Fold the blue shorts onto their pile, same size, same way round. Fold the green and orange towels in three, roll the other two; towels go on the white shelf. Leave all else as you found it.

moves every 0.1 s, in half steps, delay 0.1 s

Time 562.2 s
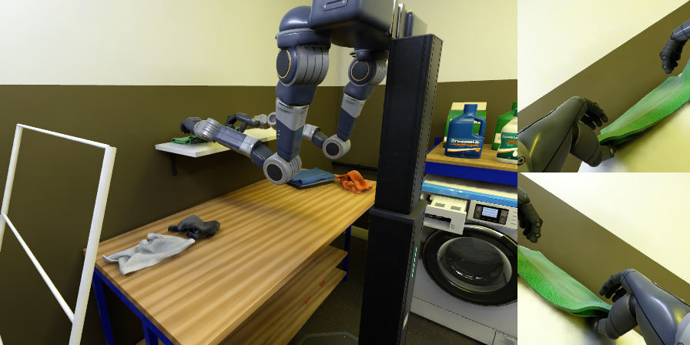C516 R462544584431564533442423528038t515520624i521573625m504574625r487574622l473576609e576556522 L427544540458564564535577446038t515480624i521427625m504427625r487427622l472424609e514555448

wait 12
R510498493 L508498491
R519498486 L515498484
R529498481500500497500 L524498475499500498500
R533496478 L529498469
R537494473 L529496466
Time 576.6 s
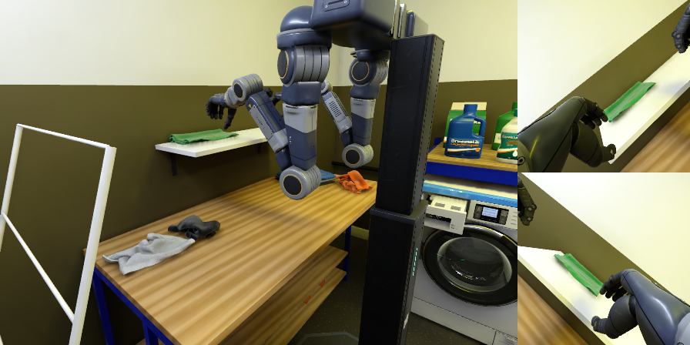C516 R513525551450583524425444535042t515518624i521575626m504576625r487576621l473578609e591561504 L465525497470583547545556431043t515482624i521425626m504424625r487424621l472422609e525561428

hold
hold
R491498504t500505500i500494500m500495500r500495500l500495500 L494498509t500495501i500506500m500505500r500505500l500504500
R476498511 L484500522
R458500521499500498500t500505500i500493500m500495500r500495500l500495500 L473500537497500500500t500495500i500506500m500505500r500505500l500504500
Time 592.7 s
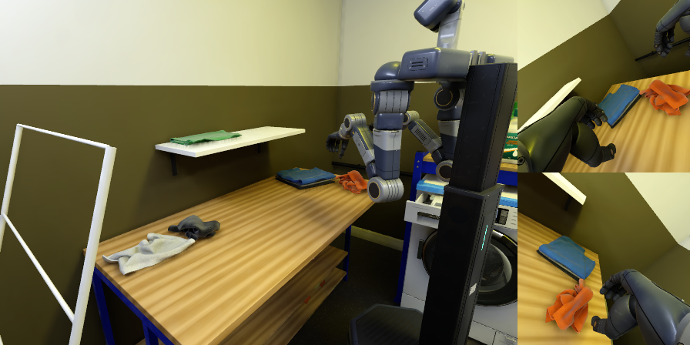C516 R656577607489597522459476588042t515518624i521575625m504575625r488576621l472578610e701585521 L595572573497595531509531405042t514482624i521425625m504425626r487424621l473422610e605586479

B500500451
B500500465
B500500479
hold
hold
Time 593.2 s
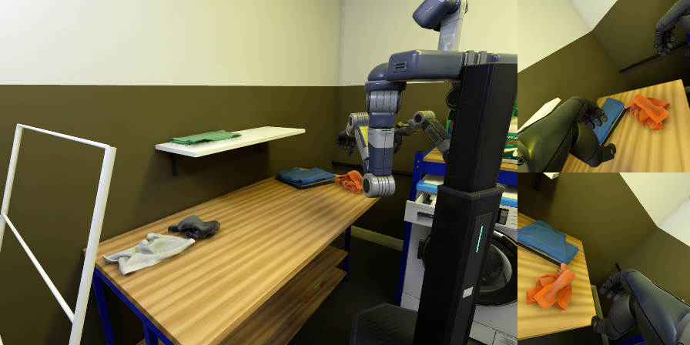C516 R673577607493597523471476593042t515518624i521575625m504575625r488576621l472578610e705585516 L608572581502595531495531405042t514482624i521425625m504425626r487424621l473422610e604586485

L509506506500498500500 B500500500
L519516516497498500500
L532526526496496501500
L539534533496494501500
L542540533496494501500
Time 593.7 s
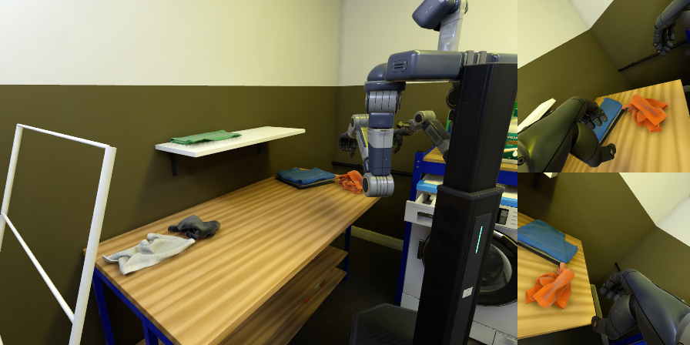C516 R673577607493597523471476593042t515518624i521575625m504575625r488576621l472578610e705585516 L613577586501596529498529404042t514482624i521425625m504425626r487424621l473422610e605586488

L542542536494494499500
L542546536494494499500
L542548536494494499500
L541550535494494499500
L537548533496492501500
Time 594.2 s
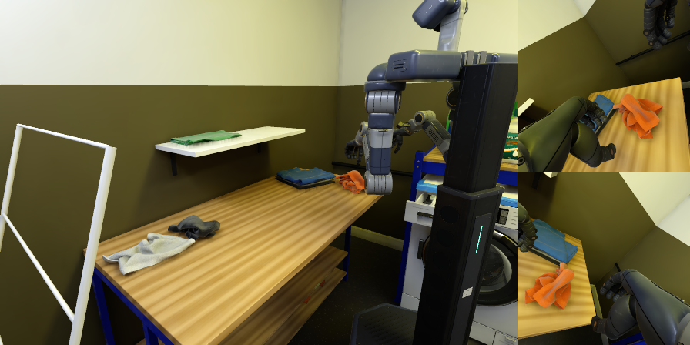C516 R673577607493597523471476593042t515518624i521575625m504575625r488576621l472578610e705585516 L624590596500597523503523403042t514482624i521425625m504425626r487424621l473422610e609585494

L535550531496492501500
L535552531494494499500
L533554531493494498500
L530554530492492499500
L527554530492492499500
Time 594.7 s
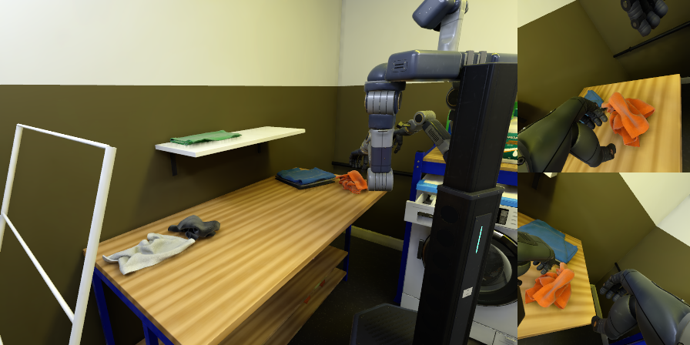C516 R673577607493597523471476593042t515518624i521575625m504575625r488576621l472578610e705585516 L634605605498599516510516402042t514482624i521425625m504425626r487424621l473422610e614584502

L523550525494494499500
L516540518494496499500
L511530512496496498500
L505514506
L500504500500500500500
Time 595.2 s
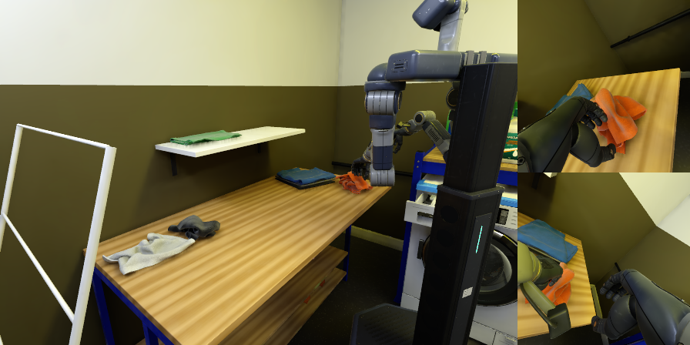C516 R673577607493597523471476593042t515518624i521575625m504575625r488576621l472578610e705585516 L639616611499599510515510402042t514482624i521425625m504425626r487424621l473422610e617582507

hold
hold
L502504499503502500500
L504510499508504501500
L506516501511506502500
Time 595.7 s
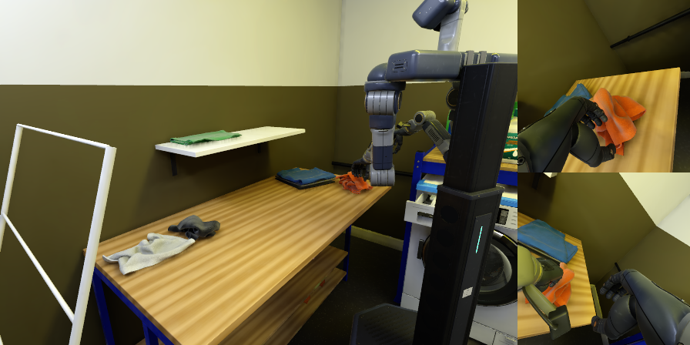C516 R673577607493597523471476593042t515518624i521575625m504575625r488576621l472578610e705585516 L640617612498599513514513402042t514482624i521425625m504425626r487424621l473422610e616583506

L504524502514510502500
L504530502516510501500
L504534502516510501500
L502536503517510503500
L501536502516508501500
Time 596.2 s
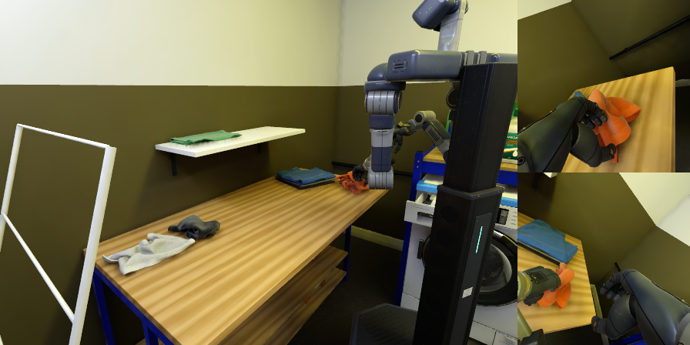C516 R673577607493597523471476593042t515518624i521575625m504575625r488576621l472578610e705585516 L641626614498596527504527404042t514482624i521425625m504425626r487424621l473422610e613584501

L501530502514504499500
L498524501510504500500
L500512500
hold
hold
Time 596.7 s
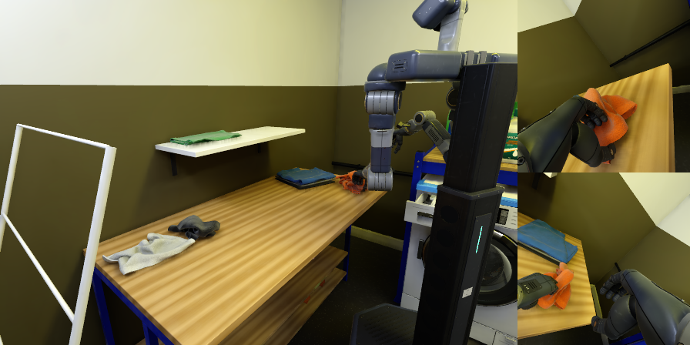C516 R673577607493597523471476593042t515518624i521575625m504575625r488576621l472578610e705585516 L641631614499594534501534406042t514482624i521425625m504425626r487424621l473422610e612585499

L499500496506500501500
L499502496510500500500
L499504496512498499500i501500500
L499504496510500500500m500500499
L498504494510500500500
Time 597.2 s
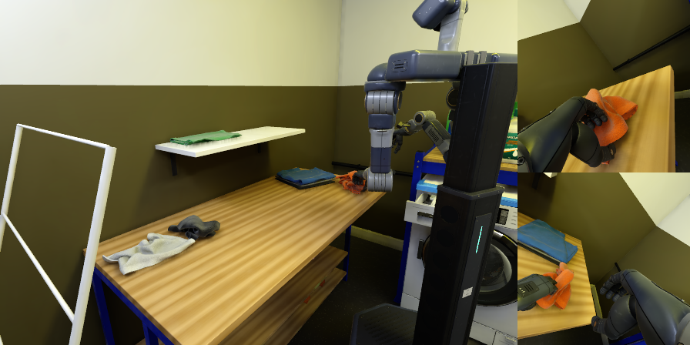C516 R673577607493597523471476593042t515518624i521575625m504575625r488576621l472578610e705585516 L641632614499591541501541409042t514482624i521425625m504425625r487424621l473422610e611585497

L499504496510500500500
hold
L500500497503500500500m500500501
Li499500501
hold
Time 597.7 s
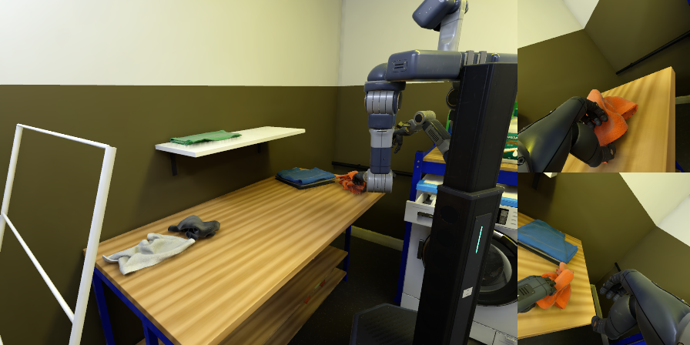C516 R673577607493597523471476593042t515518624i521575625m504575625r488576621l472578610e705585516 L641632614499589546501546411042t515482624i521424626m504425625r487424621l473422610e610585496

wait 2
Lt500496501i500508500m500505500r500505500l500503500
hold
Lt500496500i500509499m500506500r500505500l500503500
Lt500495500i500509499m500506500r500505500l500503500
Lt500495500m500506500r500505500l500504500
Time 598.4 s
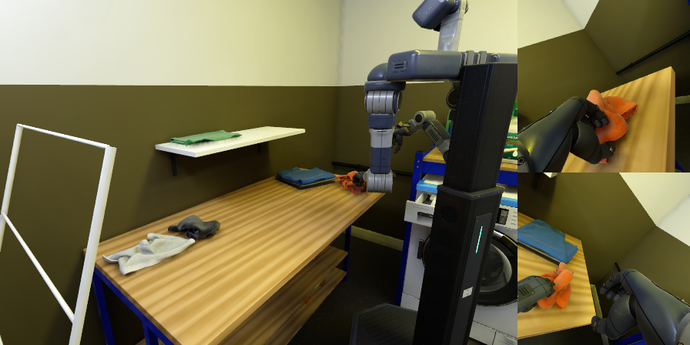C516 R673577607493597523471476593042t515518624i521575625m504575625r488576621l472578610e705585516 L641632614499589546501546411030t515477624i521434626m504431626r487430621l473426610e610585496

Lt500496500i500506500m500506500r500505500
Lt500495500i500505500m500506500r500505500l500504500
Lt500495500i500505500m500506500r500505500l500505500
Lt500495500i500506500m500506500r500505500l500505500
Lt500495500i500506500m500506500r500505500l500506500
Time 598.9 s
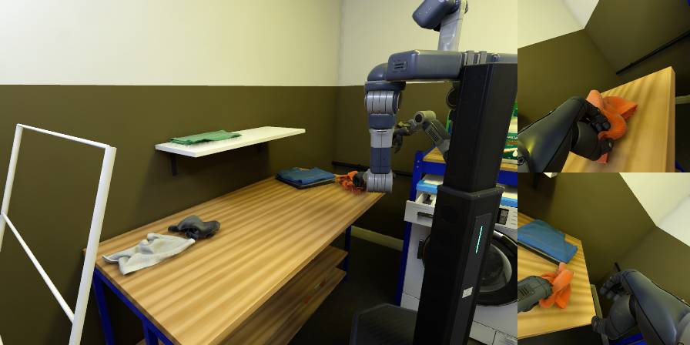C516 R673577607493597523471476593042t515518624i521575625m504575625r488576621l472578610e705585516 L641632614499589546501546411013t515470625i521443626m504440626r487438621l472432610e610585496

Lt500495500i500506500m500506500r500505500l500506500
Lt500494500i500507499m500506500r500505500l500506500
Lt500493499i500506498m500507499r500505500l500506500
Lt500492499m500507499r500505500l500506500
Lt501488497i500506498m500504498r500508500l500510499
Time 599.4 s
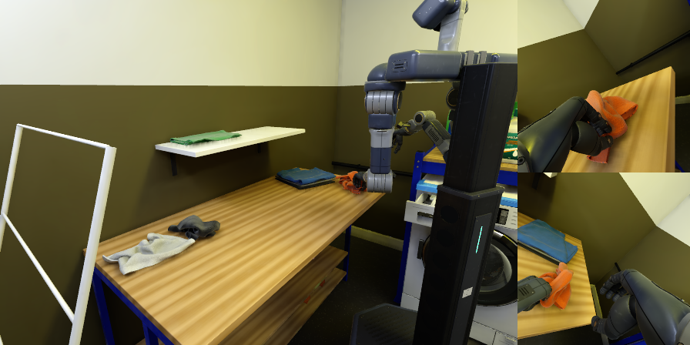C516 R673577607493597523471476593042t515518624i521575625m504575625r488576621l472578610e705585516 L641632614499589546501546411004t515468626i521450625m504448627r487446622l472442610e610585496

Lt502476492i499511495m501506496
Lt504466486i498517493m501509495
Lt504466485i497519491
Lm501509495
hold
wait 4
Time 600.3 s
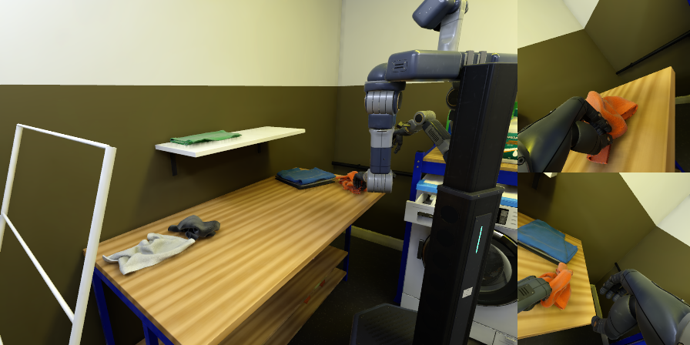C516 R673577607493597523471476593042t515518624i521575625m504575625r488576621l472578610e705585516 L641632614499589546501546411001t515465625i521449626m504450625r487453622l472451609e610585496

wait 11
L498490497
L498480494
L497472490497498500500
L497464490
L496460488497498500500
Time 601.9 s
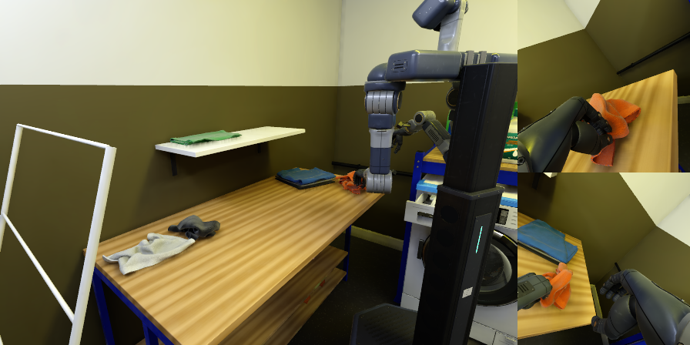C516 R673577607493597523471476593042t515518624i521575625m504575625r488576621l472578610e705585516 L641627612499589545502545411001t515465625i521449626m504450625r487453622l472451609e609585494

L495458486497496500500
L496458488
L497462490498498501500
L497470490
L498478491
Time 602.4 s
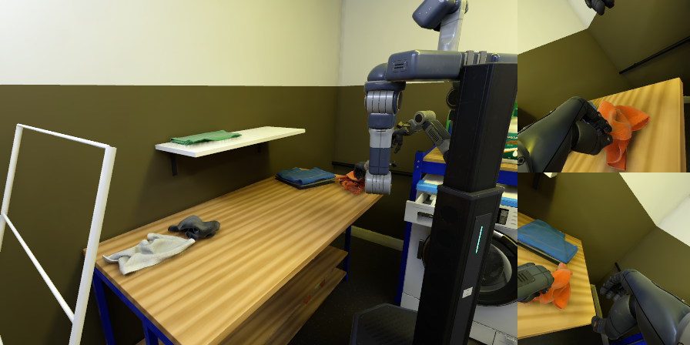C516 R673577607493597523471476593042t515518624i521575625m504575625r488576621l472578610e705585516 L639616610498590543504543410001t515465625i521449626m504450625r487453622l472451609e607586492

L499488496499500498500
L499496498
hold
hold
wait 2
L498486497501498502500
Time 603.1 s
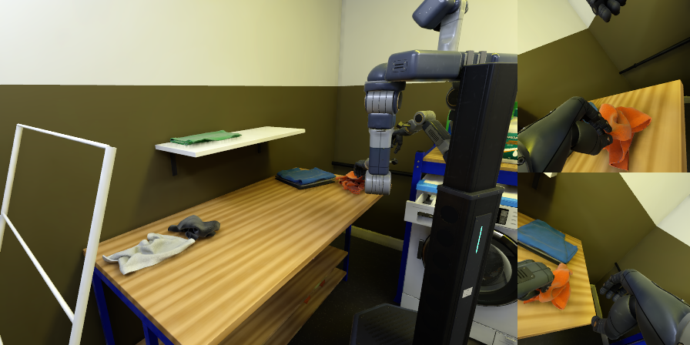C516 R673577607493597523471476593042t515518624i521575625m504575625r488576621l472578610e705585516 L639615609498591542504542409001t515465625i521449626m504450625r487453622l472451609e607586492

L495472494
L494458492503498500500
L490448490506498501500
L487440490506498501500
L486436491506498501500
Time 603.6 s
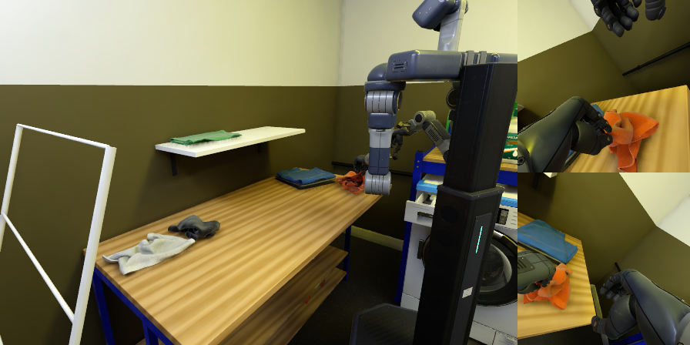C516 R673577607493597523471476593042t515518624i521575625m504575625r488576621l472578610e705585516 L637605608497589545506545411000t514465625i521449626m504450625r487453622l472451609e606586491

L484436489506498501500
L484436489506498501500
L483436490504498499500
L483436490506498501500
L480438490508498501500
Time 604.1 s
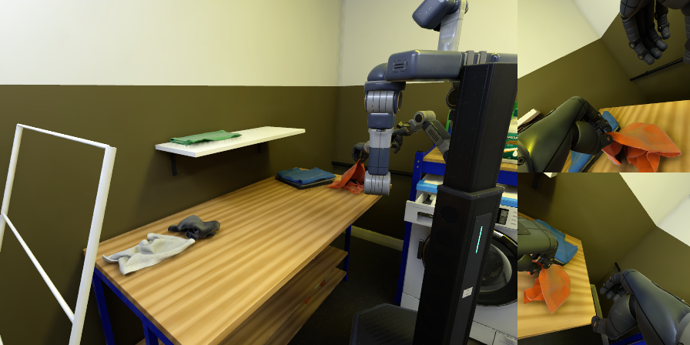C516 R673577607493597523471476593042t515518624i521575625m504575625r488576621l472578610e705585516 L633587606496587549507549413000t514465625i521449626m504450625r487453622l472451609e606586491

L479438488513498500500
L476440488514498502500
L476440491514498502500
L474440492513498500500
L472440493513500500500
